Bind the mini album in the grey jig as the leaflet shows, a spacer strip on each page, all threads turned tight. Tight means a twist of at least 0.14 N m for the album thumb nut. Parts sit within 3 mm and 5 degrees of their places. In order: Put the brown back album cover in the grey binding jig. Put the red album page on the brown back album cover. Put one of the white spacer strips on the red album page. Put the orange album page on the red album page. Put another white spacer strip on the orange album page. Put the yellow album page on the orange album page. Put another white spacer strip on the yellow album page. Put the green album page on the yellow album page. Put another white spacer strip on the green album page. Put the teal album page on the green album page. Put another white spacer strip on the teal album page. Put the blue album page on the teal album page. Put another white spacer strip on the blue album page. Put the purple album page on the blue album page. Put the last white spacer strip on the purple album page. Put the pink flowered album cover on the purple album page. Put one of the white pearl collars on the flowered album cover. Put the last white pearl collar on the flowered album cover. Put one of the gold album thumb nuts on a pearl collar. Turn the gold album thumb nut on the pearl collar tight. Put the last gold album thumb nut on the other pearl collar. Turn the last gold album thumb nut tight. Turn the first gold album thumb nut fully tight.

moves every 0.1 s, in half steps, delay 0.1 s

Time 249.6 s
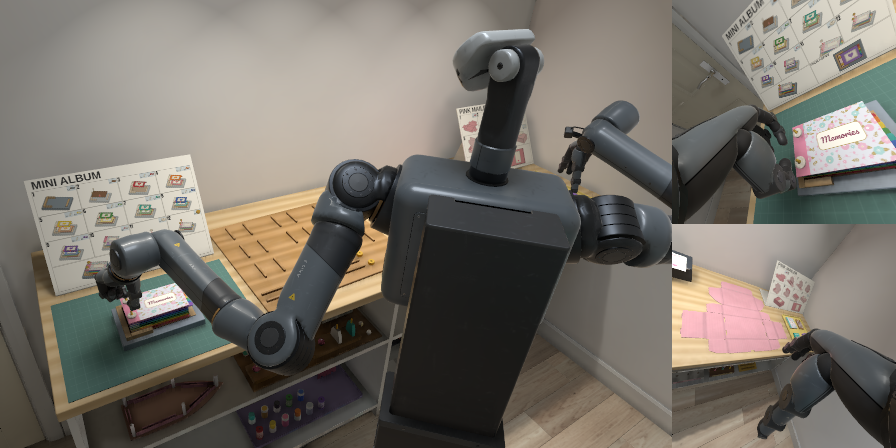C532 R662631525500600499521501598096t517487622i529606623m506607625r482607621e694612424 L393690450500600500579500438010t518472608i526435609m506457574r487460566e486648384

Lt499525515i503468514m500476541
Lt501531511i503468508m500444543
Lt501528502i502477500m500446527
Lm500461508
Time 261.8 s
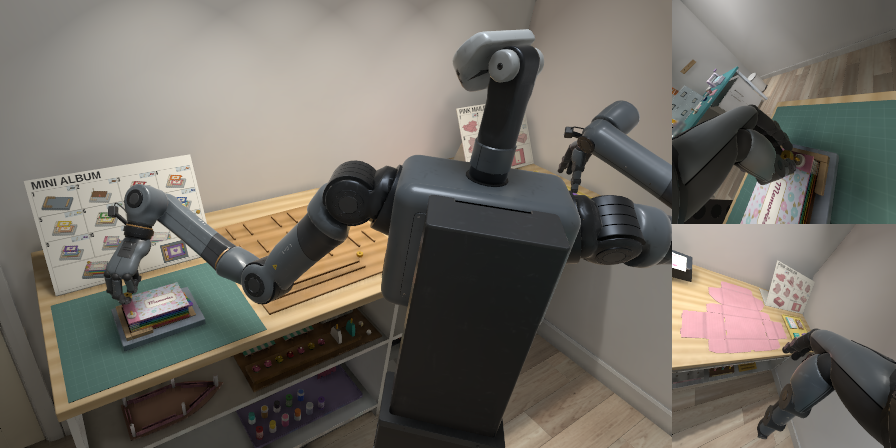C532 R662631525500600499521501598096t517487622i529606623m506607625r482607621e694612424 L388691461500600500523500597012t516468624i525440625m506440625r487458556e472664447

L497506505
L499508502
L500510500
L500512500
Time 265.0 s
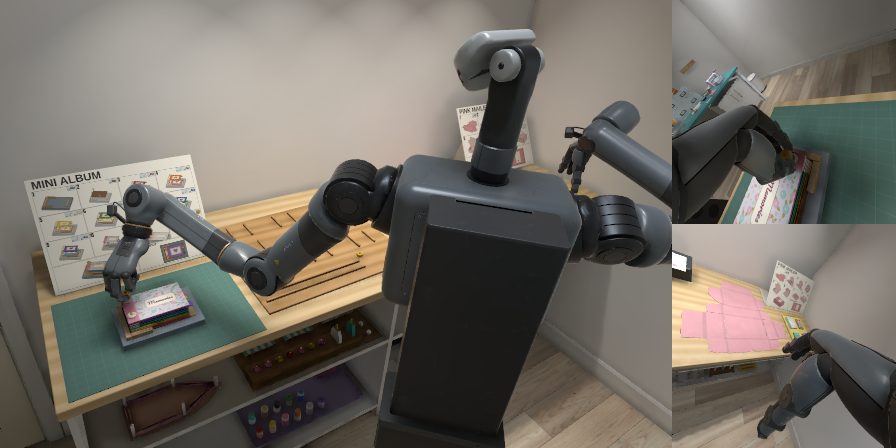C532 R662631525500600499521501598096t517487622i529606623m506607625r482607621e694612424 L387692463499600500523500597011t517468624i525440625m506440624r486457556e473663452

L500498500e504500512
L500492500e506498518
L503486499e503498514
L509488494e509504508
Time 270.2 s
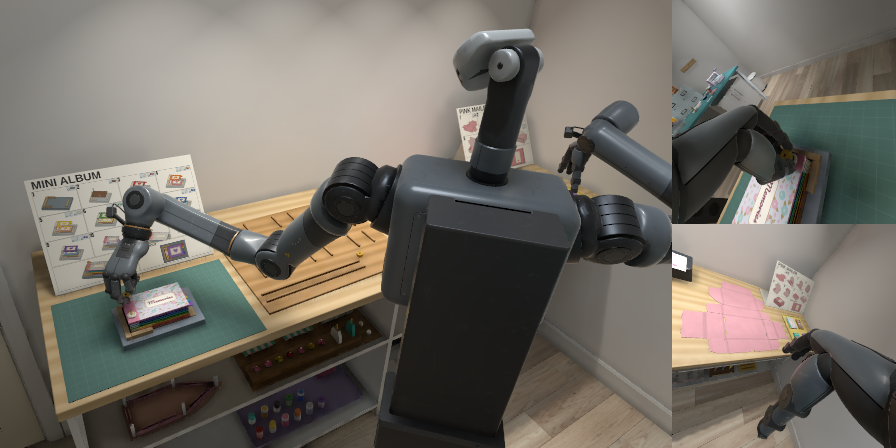C532 R661631525500600499521501598096t517487622i529606623m506607625r482607621e694612424 L386693464500600500523500597012t516468624i525440625m506440625r486457556e477662465

hold
L500502500
L500504500500508500500
L500504500500546500500
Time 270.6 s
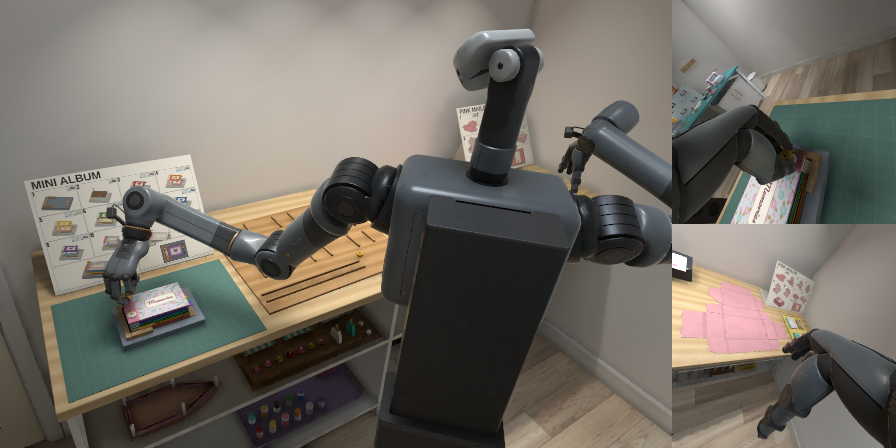C532 R661631525500600499521501598096t517487622i529606623m506607625r482607621e694612424 L386693464500600500523500597012t516468624i525440625m506440625r486457556e477662465

L503504499500588500500
L503504499500608500500
L501504498500610500500
L502504497500612500500
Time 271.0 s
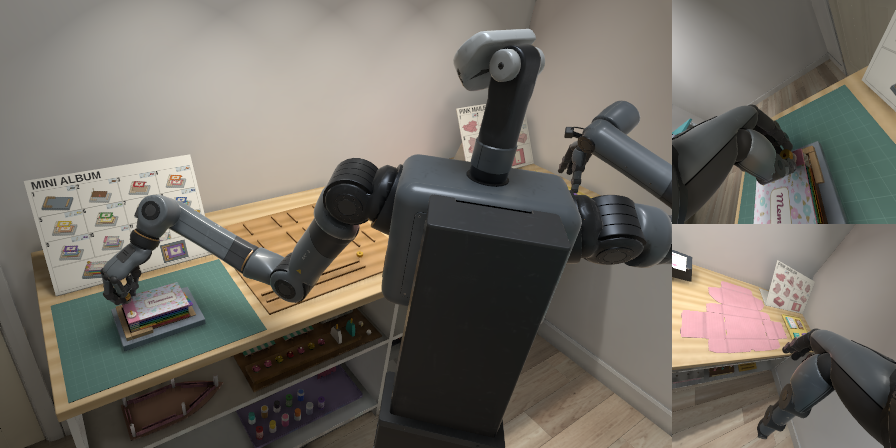C532 R662631525500600499521501598096t517487622i529606623m506607625r482607621e694612424 L387694464500600500576500565012t517468624i525440625m506440625r486457556e486670456

L502504497499606502500e527520411
L502504497501566503500
L501502498502524501500
hold
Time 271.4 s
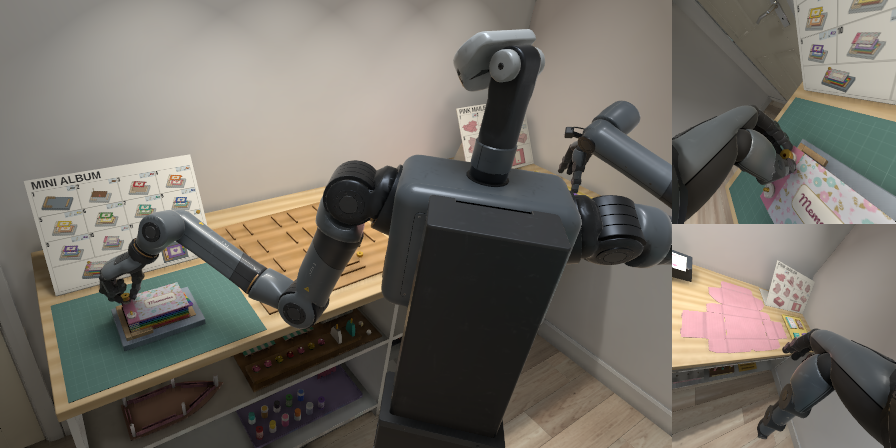C532 R662631525500600499521501598096t517487622i529606623m506607625r482607621e694612424 L387694464499600500599501510011t517468624i525439625m506440624r486457556e492674440

L500504500
L501504498501508498500
L501504498499548497500
L500504500498588499500
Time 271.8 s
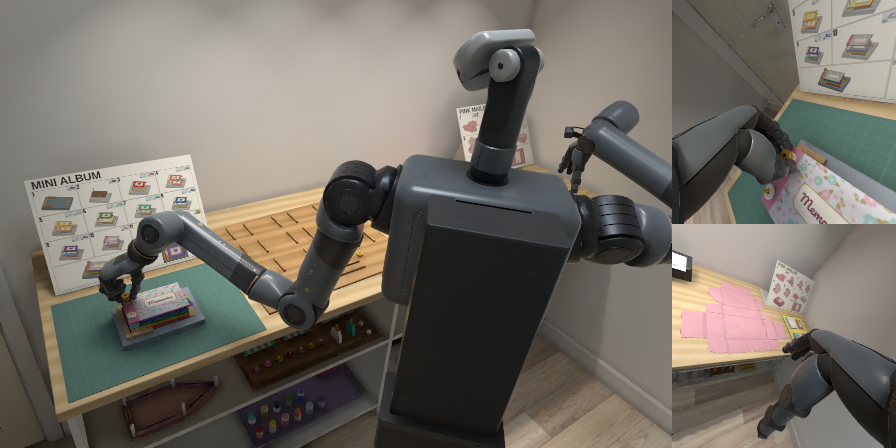C532 R662631526500600499521501598096t517487622i529606623m506607625r482607621e694612424 L387694464500600500600500503011t517468624i525439625m506440624r486457556e492674439

L499502497500608500500
L500502496500614500500
L500502496500614500500
L499502497501606498500
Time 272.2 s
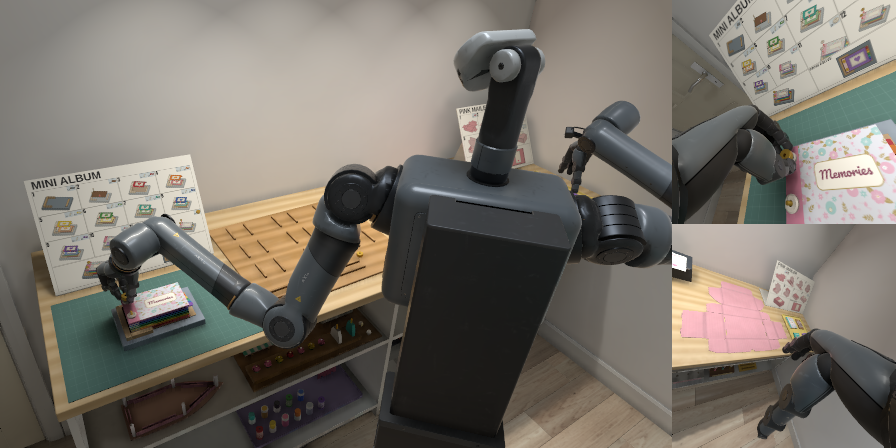C532 R662631525500600499521501598096t517487622i529606623m506607625r482607621e694612424 L388695463500600499572499431011t517468624i525439625m506440625r486457556e487670422

L499502497503566499500
hold
hold
hold
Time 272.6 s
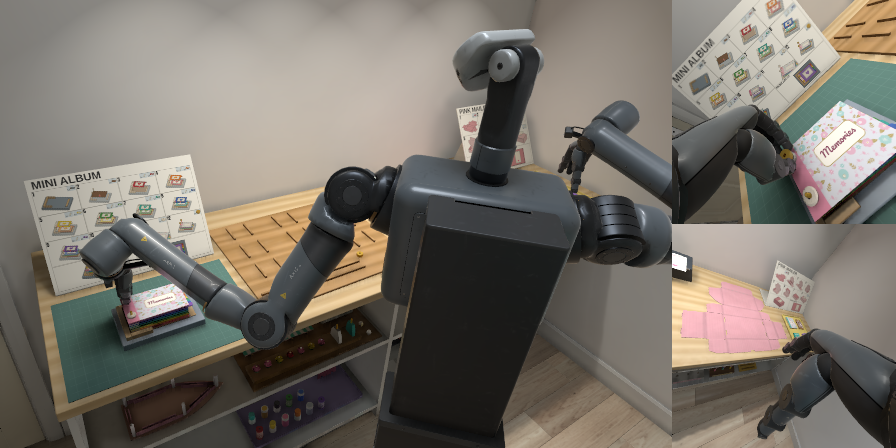C532 R662631525500600499521501598096t517487622i529606623m506607625r482607621e694612424 L388695462500600500540500408011t517468624i525439625m506440625r486457556e477663414

L499502497500548500500e463476498
L499502497498594499500
L498502496498610499500
L498500496500612500500
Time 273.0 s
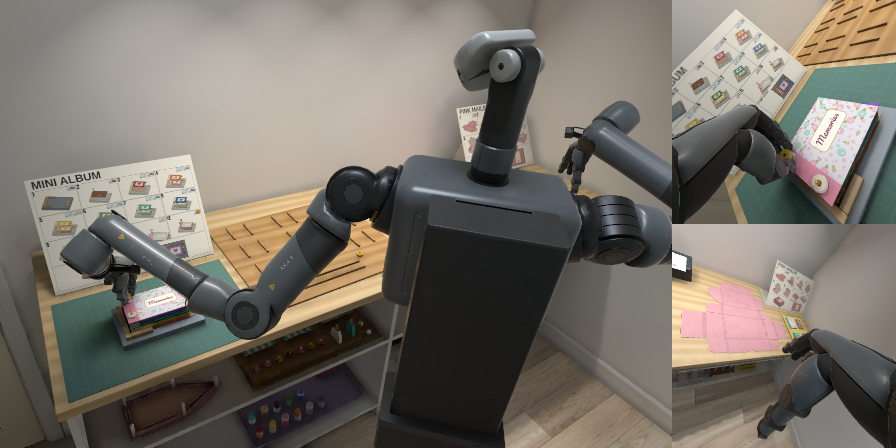C532 R662631525500600499521501598096t517487622i529606623m506607625r482607621e694612424 L388695462500600500498500400011t517468624i525439625m506440625r486457556e470658413

L498500496500612500500
L497502501500614500500e418404564
L497502501500610500500e430400579
L497500498500602500500
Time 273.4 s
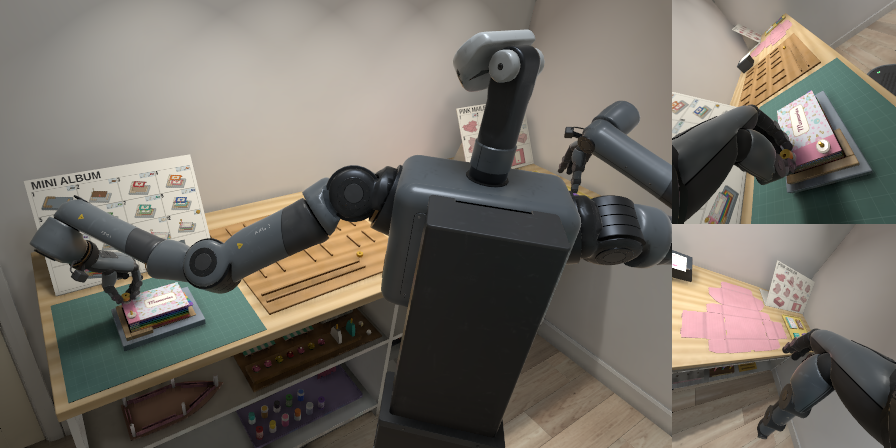C532 R662631525500600499521501598096t517487622i529606623m506607625r482607621e694612424 L387695461500600500423500436011t517468624i525440625m506440624r486457556e451639422

L498500496500562500500
L498500499500522500500t499489497i500506499m500504499
L499500497
hold
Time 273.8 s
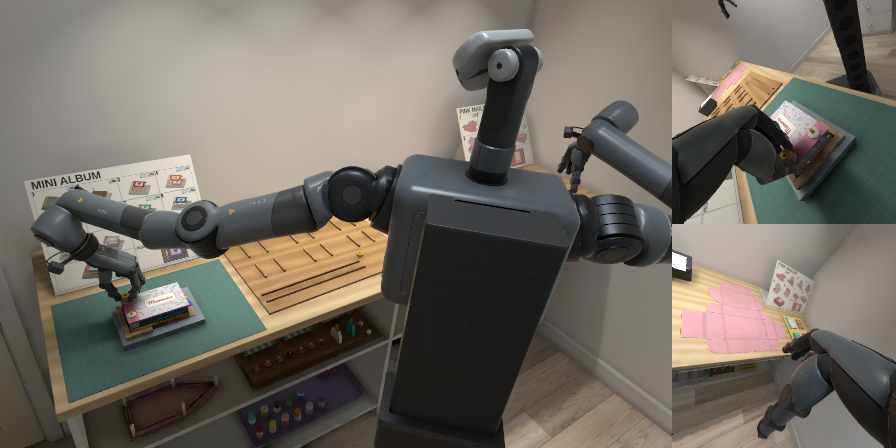C532 R662631526500600499521501598096t517487622i529606623m506607625r482607621e694612424 L387695460500600501405500470012t517468624i525440625m506440625r486457556e444628436

Lt500491498i500504499m500504499
Lt501497499i500501499m500502499
Lt501501500i500499500m500500499
Lt501501500i500499500m500499500
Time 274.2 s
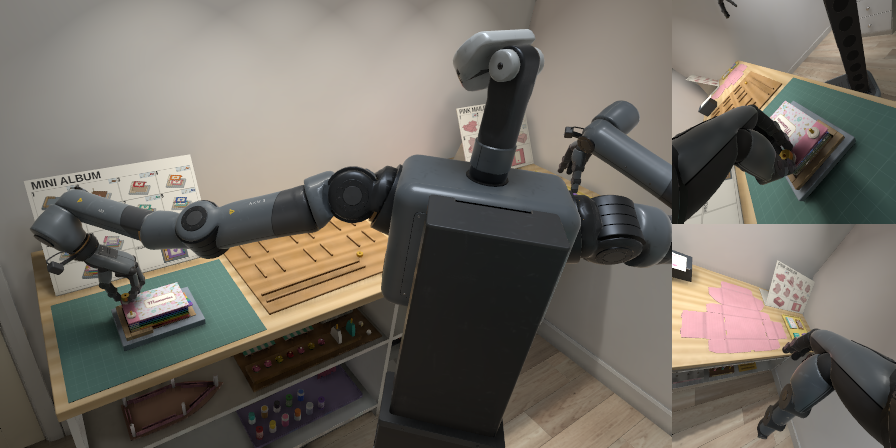C532 R662631526500600499521501598096t517487622i529606623m506607625r482607621e694612424 L387695460500600500405500469013t516468624i525439625m506439625r486457556e444628436

Lt500502500i500498500m500498500
Lt500502500i500497500m500498500
Lt500505500i501493500m500494500r500501502
Lm500494500r500501505
Li500497500r500503507
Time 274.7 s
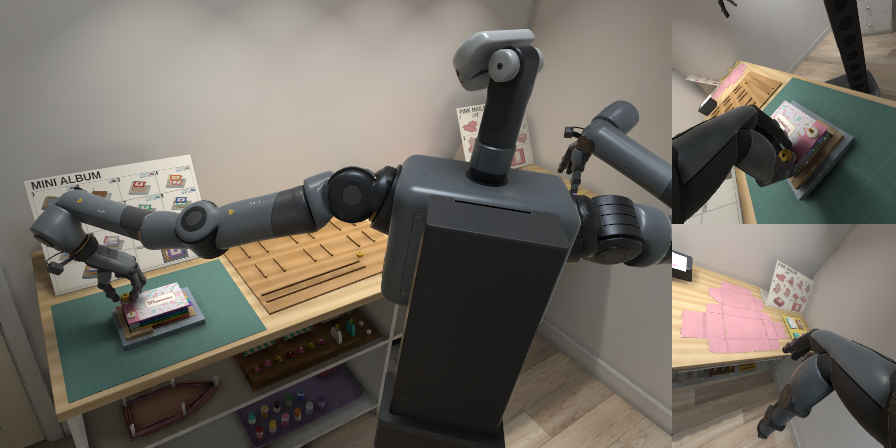C532 R661631526500600499521501598096t517487622i529606623m506607625r482607621e694612424 L386695460500600500405500469022t516472624i525434625m506434625r487458558e444628436

Lt501501500m500499500r500502506
L500500500500492500500r500501505
L501500503500454500500m500501500e507512436
L502498504500414500500r500500502
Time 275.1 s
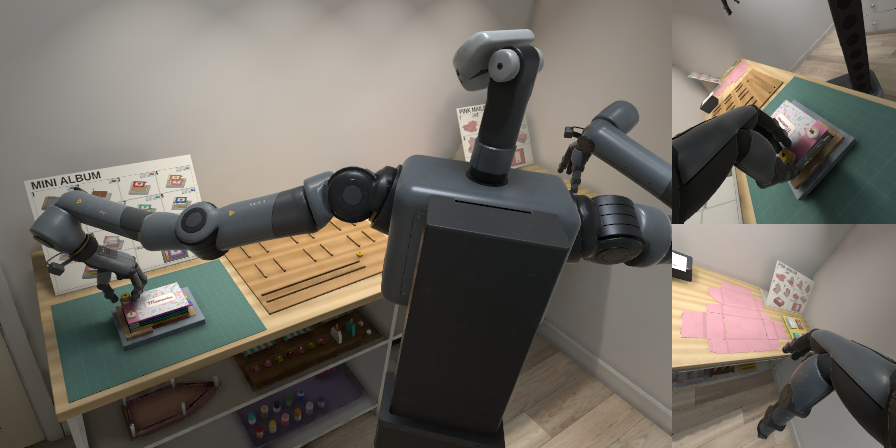C532 R662631526500600499521501598096t517487622i529606623m506607625r482607621e694612424 L386695460500600500407500463026t517474624i525432625m506432625r487460565e444629435

L504496500500394500500
L503494499500388500500
L502496501503388499500e576564408
L501498503502388501500
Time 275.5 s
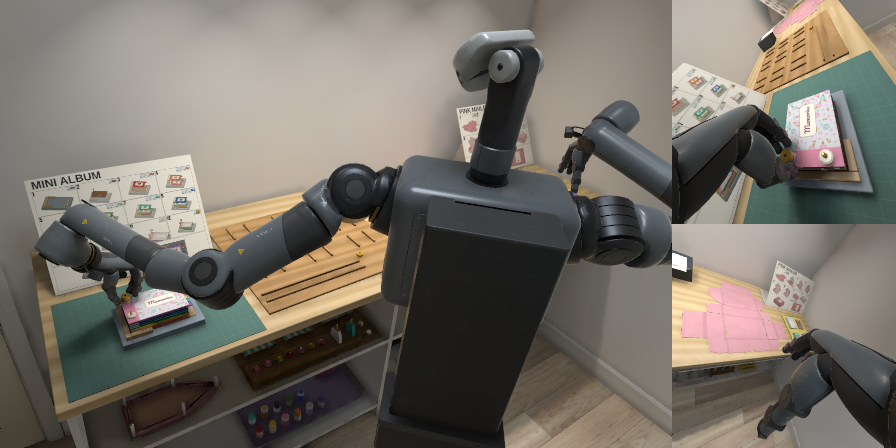C532 R661631525500600499521501598096t517487622i529606623m506607625r482607621e694612424 L387695461500600499461499408026t517474624i525432625m506432625r487460566e453638411

L500500504502388501500
L501500503502388501500e582554459
L501500503502388501500
L501500506502388501500e570562513
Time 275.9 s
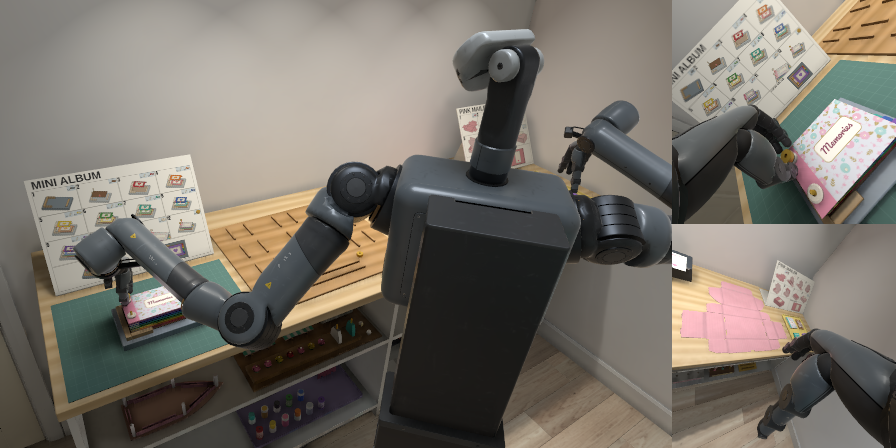C532 R661631525500600499521501598096t517487622i529606623m506607625r482607621e694612424 L387695462501600499542499409026t517474624i525432625m506432625r487460566e471650398

L501498506502388501500
L500500504502388501500
L498500503501388503500
L500500504499388502500
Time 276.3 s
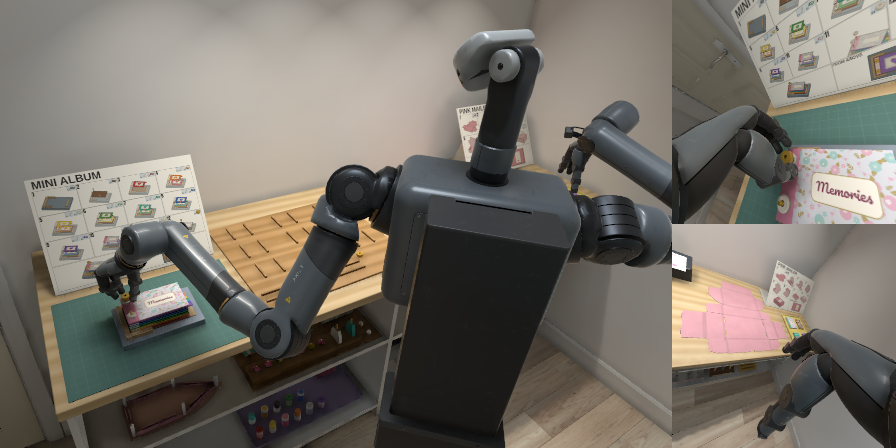C532 R662631525500600499521501598096t517487622i529606623m506607625r482607621e694612424 L387694463501600501595499470026t517474624i525432625m506432625r487460566e483663405

L501500503498388499500
L499498502498388499500
L499498502498388499500
L499500502498388499500t500496500i500505500m500504500
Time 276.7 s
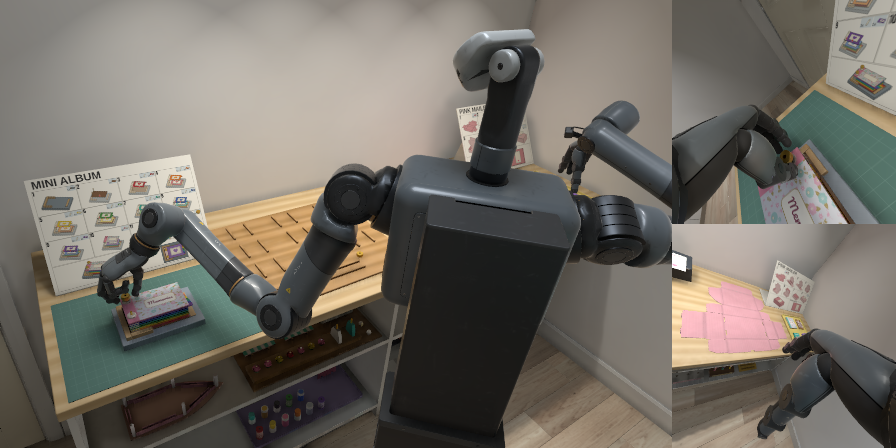C532 R662631525500600499521501598096t517487622i529606623m506607625r482607621e694612424 L387694463501600501586499550026t517474624i525432625m506432625r487460566e483670427

L499500502498388499500t500494500i499508500m500506500
L502498501498396499500i499508499m500506499
L502498501498434499500t500495499i499508499m500506499
L502498501498476499500t500499499i500503499m500502499
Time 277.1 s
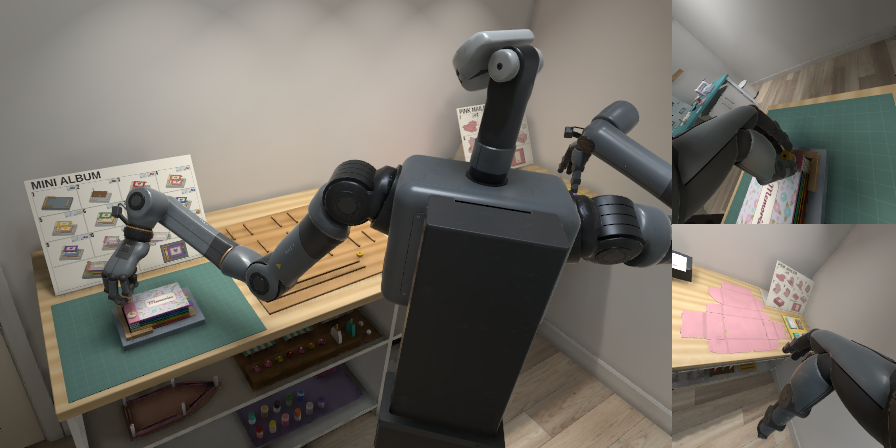C532 R661631526500600499521501598096t517487622i529606623m506607625r482607621e694612424 L386693463500600501527499596015t517469624i525439625m506437625r487460566e474665450

Lt500495499i500504499m500503499
L503498502500508500500t501491498i500505498m500504498r500500497
L501498503500548500500t501489497i500506498m500505498e521522454
L502500501499588502500r500500497
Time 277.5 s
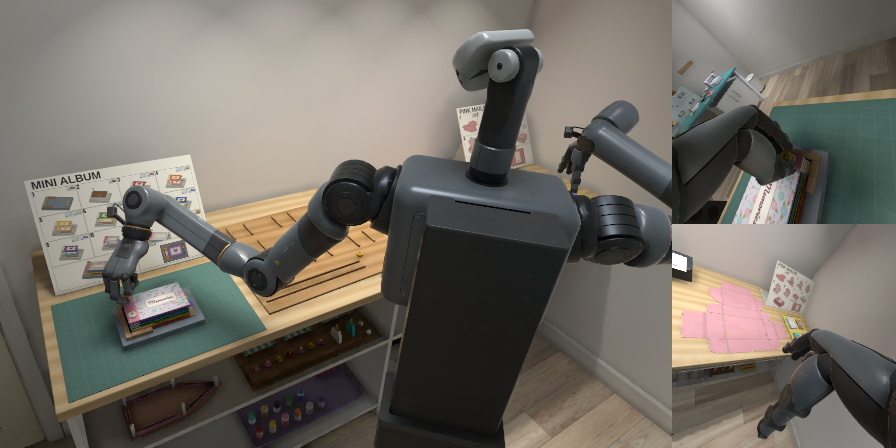C532 R661631525500600499521501598096t517487622i529606623m506607625r482607621e694612424 L386693464500600501528499596013t517468624i525440625m506438625r487460565e473664452

L503500499499608502500r500500497
L503498499500610500500m500506498r500500497e541520393
L501498498500612500500r500500497
L500500500500612500500
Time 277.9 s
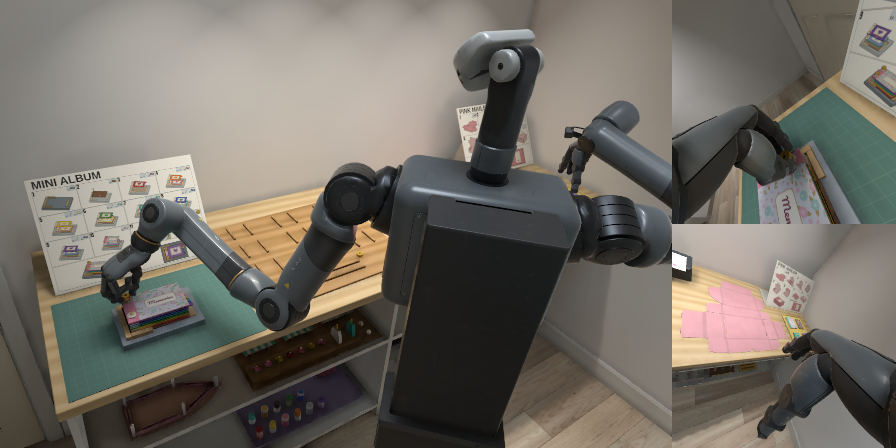C532 R662631525500600499521501598096t517487622i529606623m506607625r482607621e694612424 L387694464501600500588500547012t517468623i525441625m506438625r487460561e482670432

L500500500502612501500m500505498r500499497e512478397
L499500497502612501500
L499500497502612501500
L499500497502612501500r500499499
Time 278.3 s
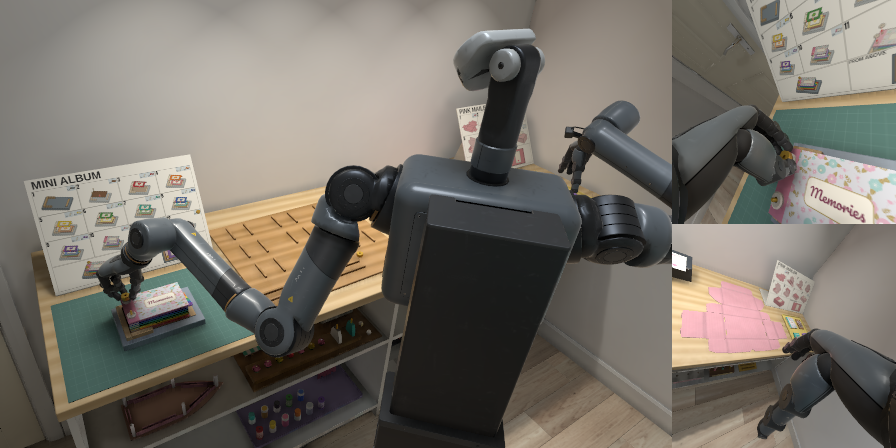C532 R662631525500600499521501598096t517487622i529606623m506607625r482607621e694612424 L388695463500600499594499466012t518468623i525441625m506439625r487459558e485666411

L498500499500612500500
L497500498501612498500e433432468
L497500498503612499500t499490497r500499499
L497500498503612499500
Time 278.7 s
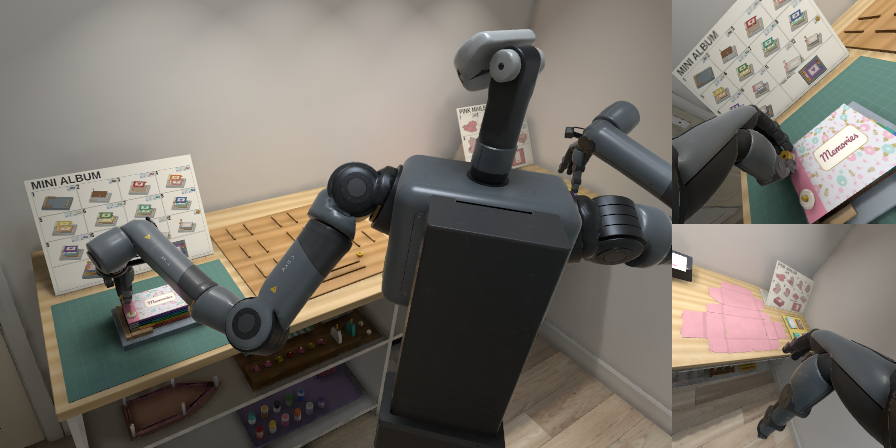C532 R662631525500600499521501598096t517487622i529606623m506607625r482607621e694612424 L388695462500600499538499408012t518468623i525441625m506439624r487458557e474652397

L496500500501612498500
L496500500501612498500
L497500501501612498500
L496502502500610500500
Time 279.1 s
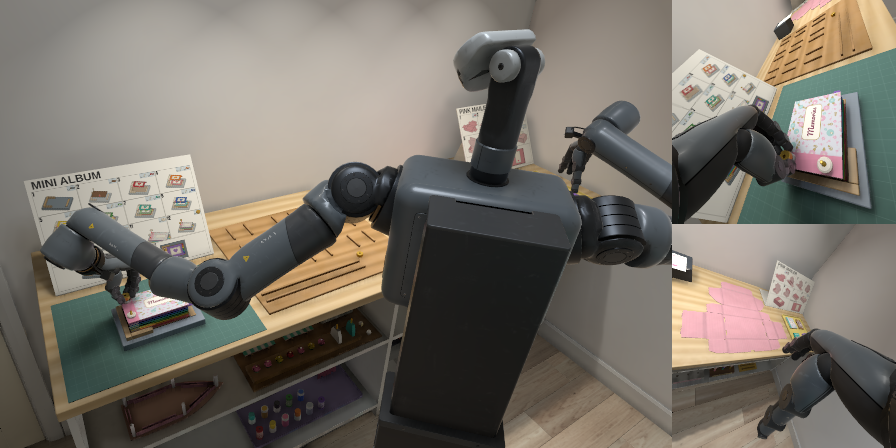C532 R662631525500600499521501598096t517487622i529606623m506607625r482607621e694612424 L387695461500600500457499410012t517468623i525441625m506439624r486457557e457640407

L498502503500610500500
L499500502500604500500
L499498502501566498500
hold
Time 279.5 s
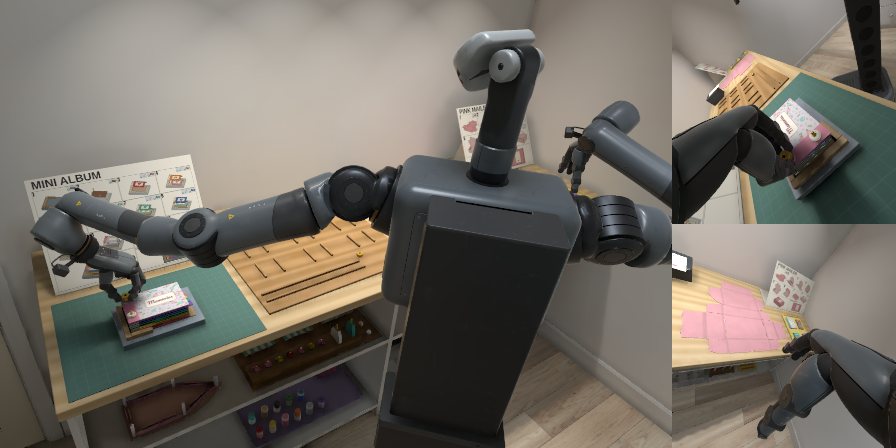C532 R662631525500600499521501598096t517487622i529606623m506607625r482607621e694612424 L387695460499600500406500465012t517469623i525441625m506439624r486457557e445629430

L499498502
hold
Lt500492498i500504499m500503499
Lt500495499i500503499m500502499
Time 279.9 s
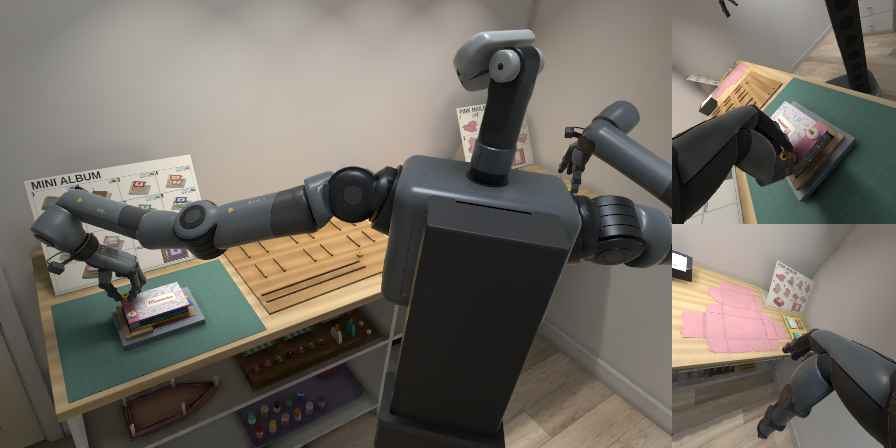C532 R662631525500600499521501598096t517487622i529606623m506607625r482607621e694612424 L387694460500600500405500469012t517468623i525441625m506439625r486457557e444627434

Lt500498500i500501500m500501500
Lt500501500i500499500m500499500
Li500499500m500499500
Lt500502500i500498500m500498500
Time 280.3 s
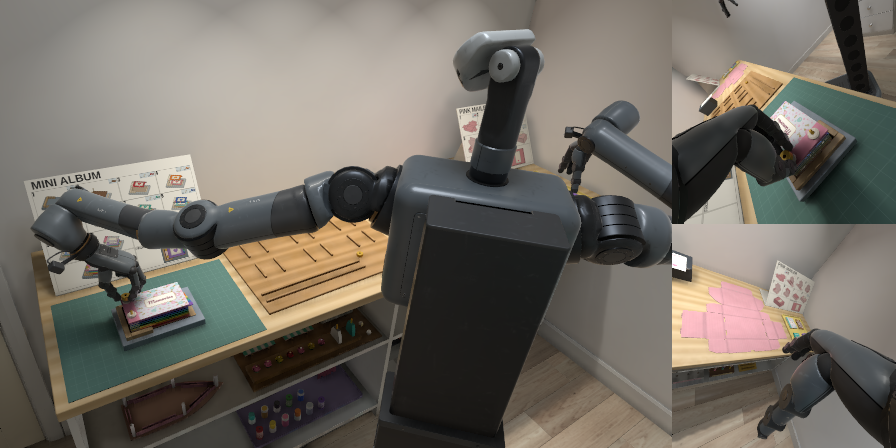C532 R662631525500600499521501598096t517487622i529606623m506607625r482607621e694612424 L387694460500600500405500469015t517470623i525439625m506437625r486457557e444627435

Lt500502500i500498500m500497500
Lt500504500i500496500m500496500
Lt500502500
hold
Li500497500r500501504
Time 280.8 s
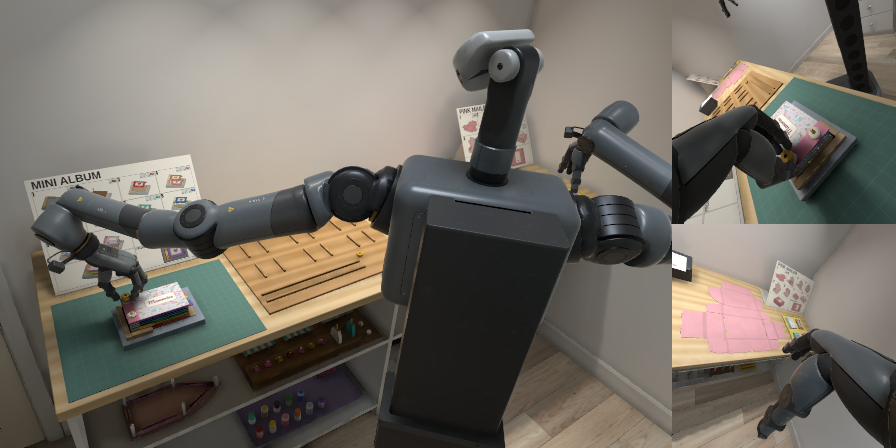C532 R662631525500600499521501598096t517487622i529606623m506607625r482607621e694612424 L387694461500600500405500469022t517473623i525436625m506434625r486457557e444627435

L500500500500494500500r500502506
L502502501500456500500r500502507
L502504501497412501500t500501500r500501505
L500498496500392500500r500500504
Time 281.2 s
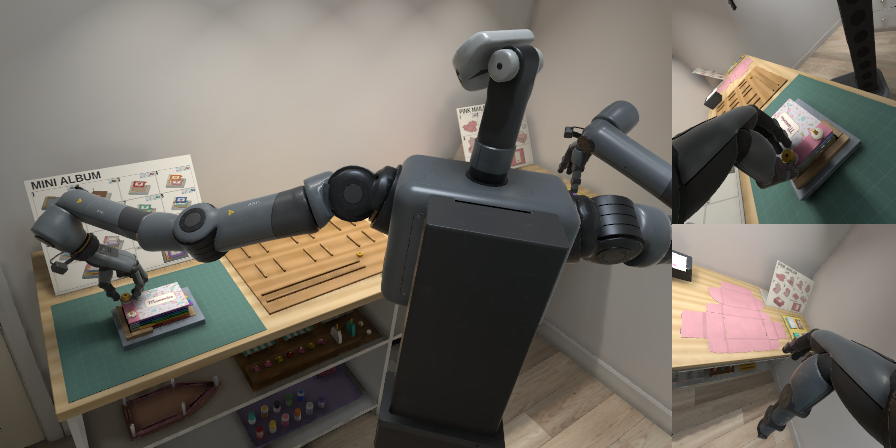C532 R662631526500600499522501598096t517487622i529606623m506607625r482607621e694612424 L387695461500600500410500456024t517473623i525433625m506433625r487459562e445629430

L500494496502388501500
L501496498502388501500
L501498503503388499500
L502500504503388499500
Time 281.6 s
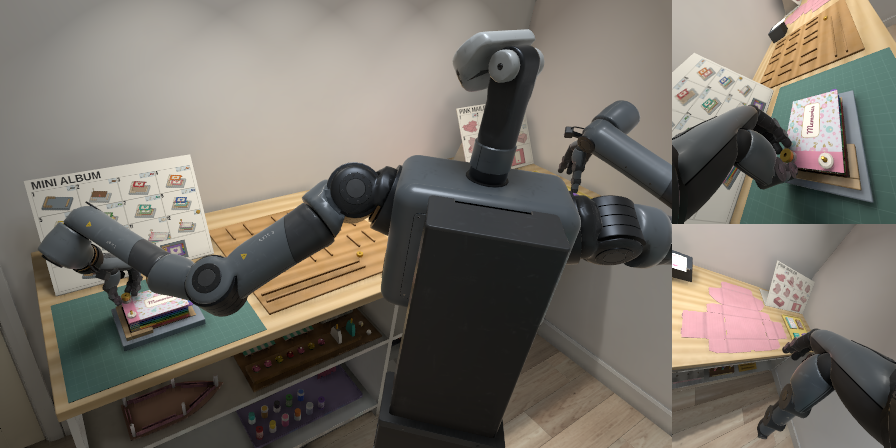C532 R661631525500600499521501598096t517487622i529606623m506607625r482607621e694612424 L387695461500600499471499404024t517474623i525433625m506433625r487459566e458640406

L501500503500388500500
L501500503502388501500e575552478
L500500504502388501500
L500498504502388501500e558568539
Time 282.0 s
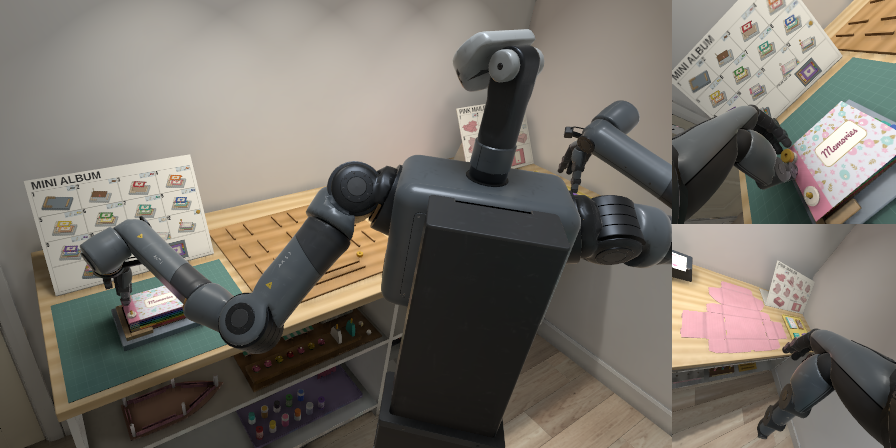C532 R662631525500600499521501598096t517487622i529606623m506607625r482607621e694612424 L387695462501600500560499420025t517474623i525433625m506433625r487459566e477654397

L500498504501388503500
L500500504499388502500
L500500504500388500500
L501500503500388500500
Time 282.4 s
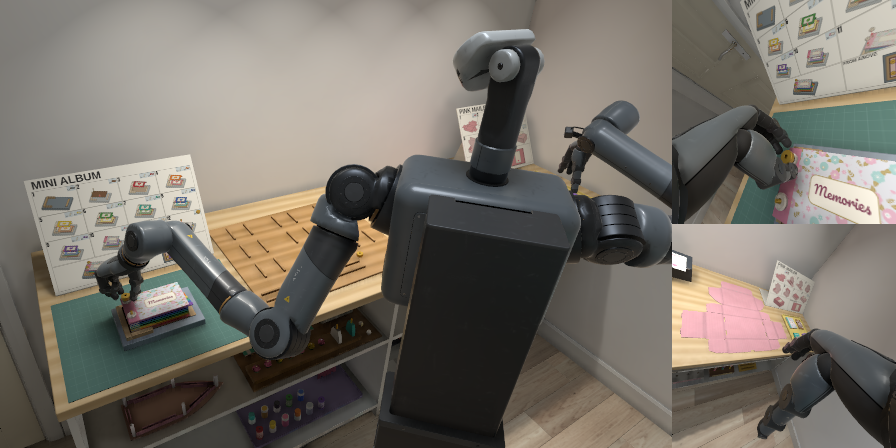C532 R662631525500600499521501598096t517487622i529606623m506607625r482607621e694612424 L387694463501600500598499480025t517474623i525433625m506433625r487459566e483664408

L499500502497388501500
L499500502497388501500
L499500502498386499500t500497500i500504500m500503500
L499498502498388499500t500495500i499506500m500506500e454474608
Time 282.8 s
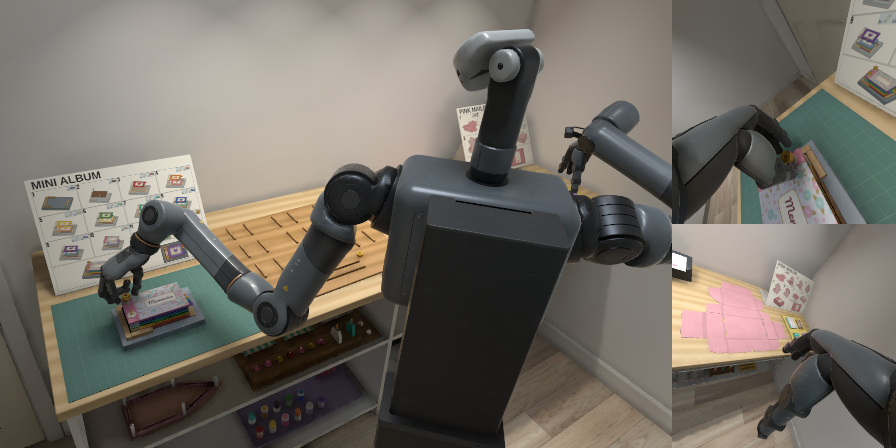C532 R662631525500600499521501598096t517487622i529606623m506607625r482607621e694612424 L387694464500600501580499559025t517474623i525433625m506433625r487459566e481669431

L500498500498396499500i499507500
L502498501498436499500t500496500i499507499m500506499
L502498501498478499500t500501500i500502499m500501499
Lt500497499i500503499m500503499
